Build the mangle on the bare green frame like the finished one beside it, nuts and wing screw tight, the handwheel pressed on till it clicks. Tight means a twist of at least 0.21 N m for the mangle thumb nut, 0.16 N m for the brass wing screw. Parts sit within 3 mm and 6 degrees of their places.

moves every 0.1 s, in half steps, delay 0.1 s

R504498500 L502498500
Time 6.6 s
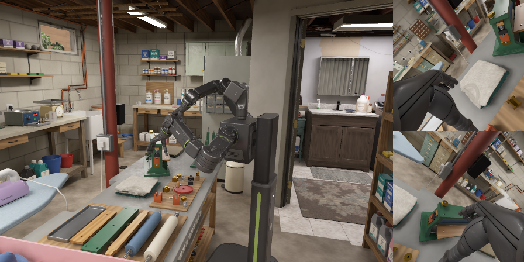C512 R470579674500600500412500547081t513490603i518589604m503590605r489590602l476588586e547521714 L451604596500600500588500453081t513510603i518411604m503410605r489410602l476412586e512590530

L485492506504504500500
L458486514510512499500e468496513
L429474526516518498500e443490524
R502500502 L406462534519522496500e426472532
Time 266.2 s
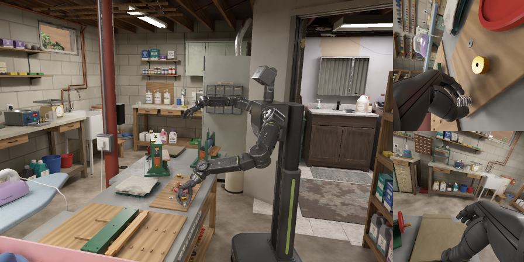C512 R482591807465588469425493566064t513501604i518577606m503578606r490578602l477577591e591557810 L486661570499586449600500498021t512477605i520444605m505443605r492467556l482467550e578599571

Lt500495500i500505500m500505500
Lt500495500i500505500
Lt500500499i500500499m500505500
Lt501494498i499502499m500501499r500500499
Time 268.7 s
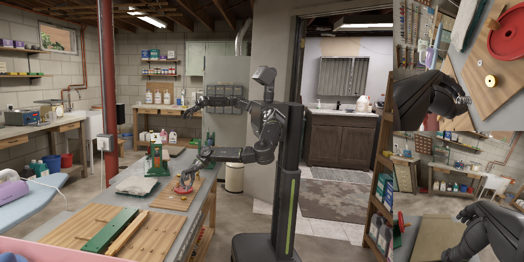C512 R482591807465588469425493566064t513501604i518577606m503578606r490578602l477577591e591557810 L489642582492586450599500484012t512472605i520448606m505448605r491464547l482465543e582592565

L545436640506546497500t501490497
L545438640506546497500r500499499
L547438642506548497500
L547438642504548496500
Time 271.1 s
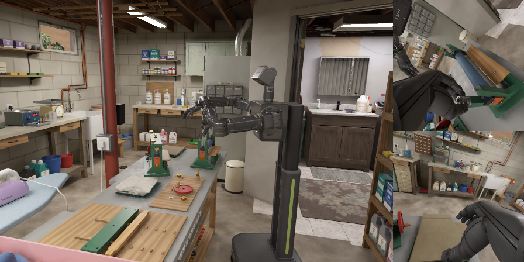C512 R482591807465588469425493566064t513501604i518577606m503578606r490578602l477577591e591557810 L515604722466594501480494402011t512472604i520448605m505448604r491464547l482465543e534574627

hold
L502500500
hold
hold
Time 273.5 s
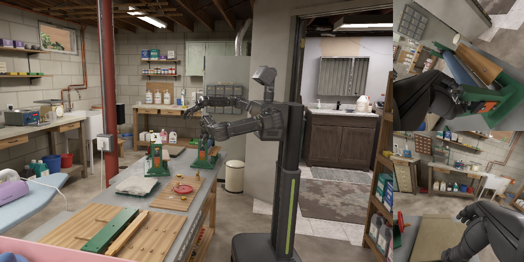C512 R482591807465588469425493566064t513501604i518577606m503578606r490578602l477577591e591557810 L514622725470595500474492404011t511472604i520449605m505449604r491464547l482465543e536582631

L498518498
hold
hold
hold
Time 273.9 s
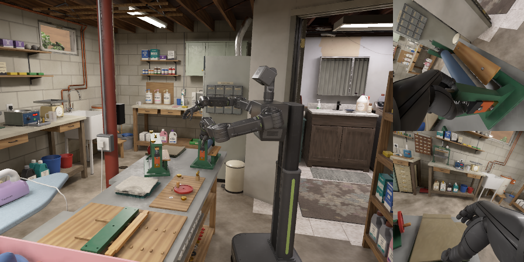C512 R482591807465588469425493566064t513501604i518577606m503578606r490578602l477577591e591557810 L514625725470595500474492404010t512472604i520448605m505449604r491464547l482465543e536583631

L502498496500500500500
hold
Lt503490497i500506498m500502500
hold
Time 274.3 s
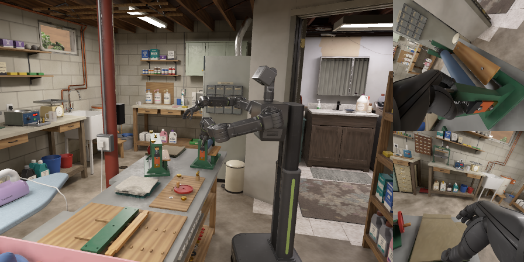C512 R482591807465588469425493566064t513501604i518577606m503578606r490578602l477577591e591557810 L514625725470595500474492404010t512472604i520448605m505449604r491464547l482465543e536583631

L502498498500500500500
hold
hold
hold
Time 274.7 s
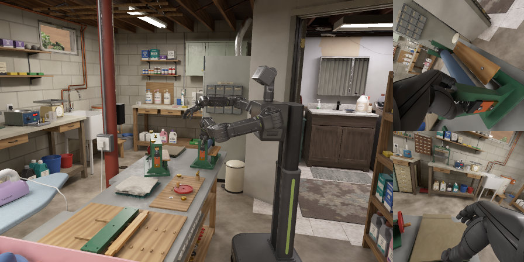C512 R482591807465588469425493566064t513501604i518577606m503578606r490578602l477577591e591557810 L514625725469595500474491404010t512471604i521448605m505449605r491464547l482465543e536583631

Li498505499m499503499
Lt501496499i499503499m500502499
Lt500501500i501500500m501500500
Li501499500m501499500
Lt500501500i500498500m500498500
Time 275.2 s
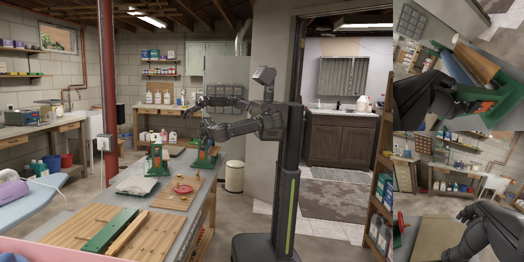C512 R482591807465588469425493566064t513501604i518577606m503578606r490578602l477577591e591557810 L514625725469595500474491404012t512472604i521448606m505449605r491464547l482465543e536583631

Lt500502500i500498500m500497500
Lt500503500i500497500m500496500
Lt500504500i500496500
Li500498500r500500501
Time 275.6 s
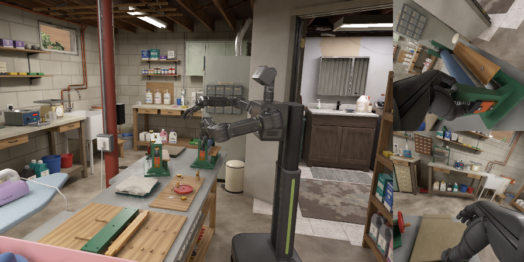C512 R482591807465588469425493566064t513501604i518577606m503578606r490578602l477577591e591557810 L514625725470595500474491404017t512475604i521445606m506445605r491464547l482465543e536583631

Lt500502500i499499500r500501503l500500501
Ll500502504
Lt501501500r500502505l500501504
Ll500501504
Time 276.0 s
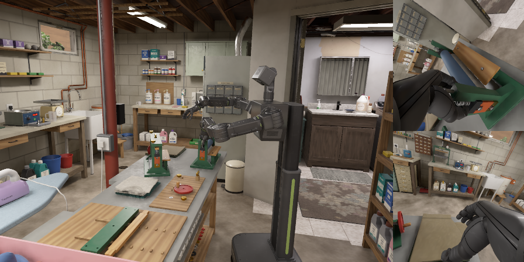C512 R482591807465588469425493566064t513501604i518577606m503578606r490578602l477577591e591557810 L514625725470595500474491404022t512477604i521443606m506444605r491465549l482466544e536583631

hold
Lr500500502l500500503
Lr500500501l500501503
hold
L500496498
L500486496l500500501
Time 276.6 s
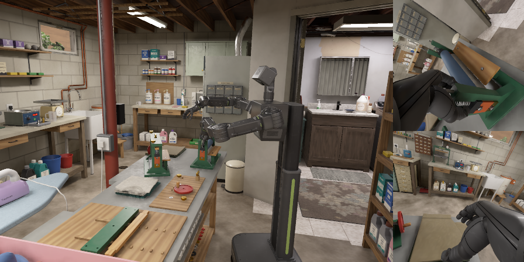C512 R482591807465588469425493566064t513501604i518577606m503578606r490578602l477577591e591557810 L514625725469595500474491404022t513478604i521443606m506444605r492466554l482467550e536583631

L498472496
L498456496500498498500
L498442498
L500430498
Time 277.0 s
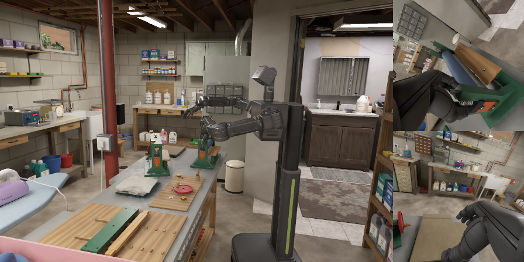C512 R482591807465588469425493566064t513501604i518577606m503578606r490578602l477577591e591557810 L514622725470595500474491404022t513478604i520443606m506444605r492466554l483467550e536581631

L502422496502498498500l500500499
L515418490506488497500m500499500
L529414475513474495500r500500501
L534412443519460492500
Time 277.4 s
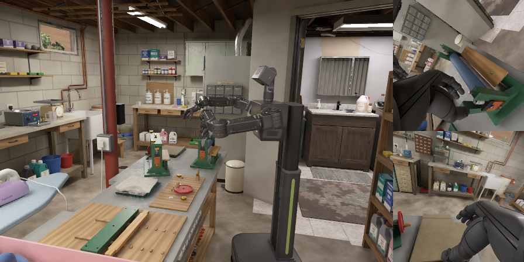C512 R482591807465588469425493566064t513501604i518577606m503578606r490578602l477577591e591557810 L514610725471596500476493403022t513478604i520443606m506443605r492466554l482467550e535576631

L532414413521450490500
L521426382521448488500r500500501e517486377
L511440362521448490500e529486366
L500454349517450490500l500500501e544496356
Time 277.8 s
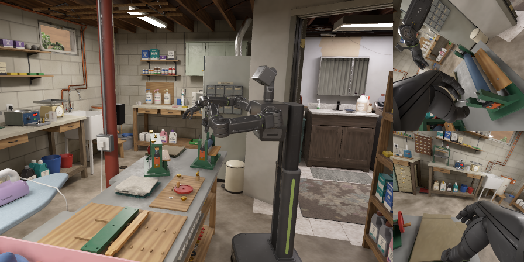C512 R482591807465588469425493566064t513501604i518577606m503578606r490578602l477577591e591557810 L519597714474597504500504400023t513478604i520443606m506443605r492466555l482467550e535573617

L493466344515452490500e555498361
L487476344513456491500
L483484343511458491500
L479488341511460491500
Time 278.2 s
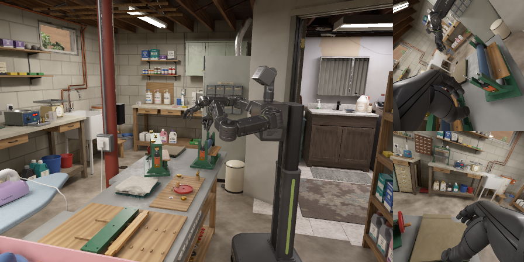C512 R482591807465588469425493566064t513501604i518577606m503578606r490578602l477577591e591557810 L518590690478597507528513405023t513478604i520443606m506443605r492466555l482467550e543572594

L475492340509460491500
L473496340509462493500
L471498340507464493500
L471500340507464493500
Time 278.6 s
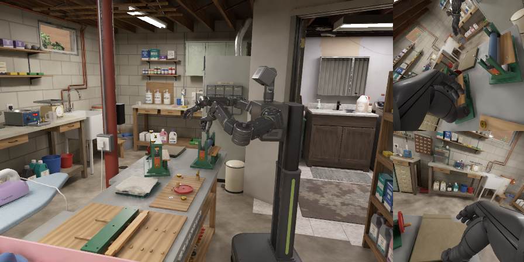C512 R482591807465588469425493566064t513501604i518577606m503578606r490578602l477577591e591557810 L514589665481598509548517414023t513478604i520443606m506443605r492466555l482467550e558573574

L469502342507464493500e606478429
L469504344507464495500
L467504343507466495500
L467506343507466495500
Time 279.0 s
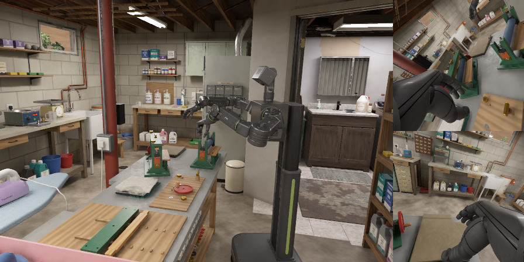C512 R482591807465588469425493566064t513501604i518577606m503578606r490578602l477577591e591557810 L509589643483598509563518425023t513478604i520443606m506443605r492466555l482467550e576570562

L467506343507466495500
L466508345507466495500
L464508345507466495500
L464510345507466495500
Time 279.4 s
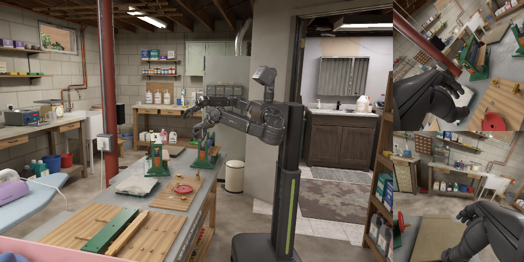C512 R482591807465588469425493566064t513501604i518577606m503578606r490578602l477577591e591557810 L503590615484598511578519441023t513478604i520443606m506443605r492466555l482467550e589567556

L464510347505466494500
L467510356505468494500
L470508368505472494500
L476506391504476496500
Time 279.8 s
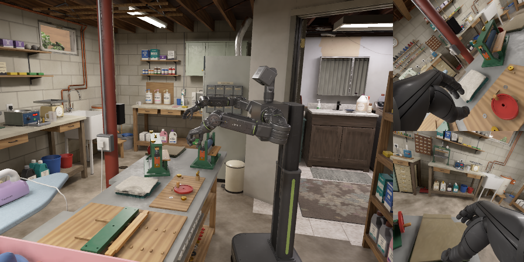C512 R482591807465588469425493566064t513501604i518577606m503578606r490578602l477577591e591557810 L497592593485598512587518455023t513478604i520443606m506443605r492466555l482467550e594565555

L481506415502482498500
L489504449500488498500
L495502475
hold
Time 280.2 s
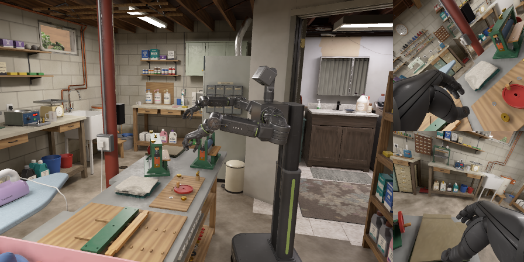C512 R482591807465588469425493566064t513501604i518577606m503578606r490578602l477577591e591557810 L493593575486598512593517467023t513478604i520443606m506443605r492466555l482467550e593566555

hold
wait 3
L502498502
hold
hold
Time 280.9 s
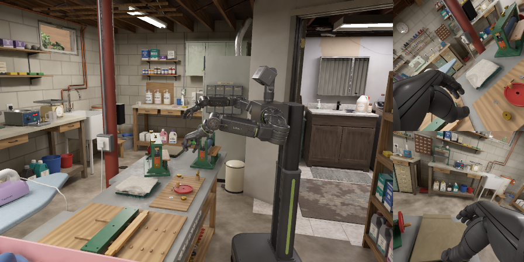C512 R482591807465588469425493566064t513501604i518577606m503578606r490578602l477577591e591557810 L492593574486598512593517468023t513478604i520443606m506443605r492466555l482467550e593566555

hold
B501501501
L504500500 B504506505
B510516511
B516528519
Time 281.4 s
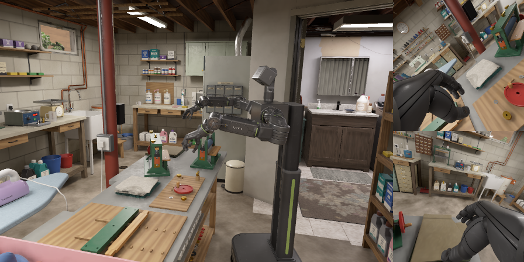C512 R481591806465588469425493566064t513501604i518577606m503578606r490578602l477577591e590557809 L493592573486598511594517469023t513478604i520443606m506443605r492466555l482467550e593566554

L497506488502500500500 B522538526
B527545531
B530551534
B531554537
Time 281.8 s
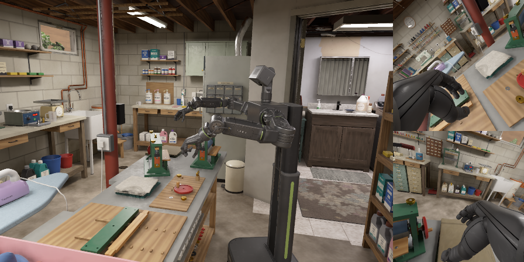C512 R463591779467588467420493560064t513501604i518577606m503578606r490578602l477577591e572557790 L492593547485598511596517476023t513478604i520443606m506443605r492466555l482467550e593566536

B531554537
B530551536
B528547533
B524541529
